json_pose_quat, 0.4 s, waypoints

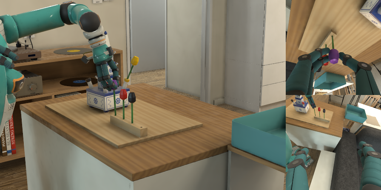R 155 -406 334, 69 31 -66, 56 -79 22, 126, tips 0 -75 146, 12 74 147, -12 74 147. L 498 25 157, 31 -12 -95, 56 83 8, 19, tips 0 21 145, 12 -17 146, -12 -14 146. Base. Camera 292 -1537 537, 19 95 -26, 98 -20 -2
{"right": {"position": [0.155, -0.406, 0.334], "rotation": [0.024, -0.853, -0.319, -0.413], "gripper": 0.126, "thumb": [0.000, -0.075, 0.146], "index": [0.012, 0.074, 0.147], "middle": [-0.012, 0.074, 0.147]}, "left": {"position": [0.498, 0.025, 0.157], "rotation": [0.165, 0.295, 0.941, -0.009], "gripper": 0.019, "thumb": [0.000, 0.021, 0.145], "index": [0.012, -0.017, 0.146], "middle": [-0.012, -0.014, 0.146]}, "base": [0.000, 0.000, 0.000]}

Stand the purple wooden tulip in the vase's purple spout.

{"left": {"position": [0.465, 0.069, 0.210], "rotation": [0.163, 0.272, 0.948, -0.028], "gripper": 0.004, "thumb": [0.000, 0.012, 0.142], "index": [0.012, -0.010, 0.144], "middle": [-0.012, -0.008, 0.144]}}
